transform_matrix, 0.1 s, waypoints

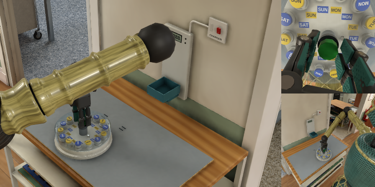R 576 -63 123, 0 0 -100, -38 -93 0, 41. Base. Camera -396 -1066 1243, 66 48 -58, 60 -80 2
matrix: 0.926 -0.378 -0.004 0.576 -0.378 -0.926 -0.002 -0.063 -0.002 0.003 -1.000 0.123; gripper: 0.041
base: 0.000 0.000 0.000

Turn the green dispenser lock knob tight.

matrix: 0.998 0.057 -0.002 0.576 0.057 -0.998 0.003 -0.063 -0.002 -0.003 -1.000 0.124
base: 0.000 0.000 -0.001
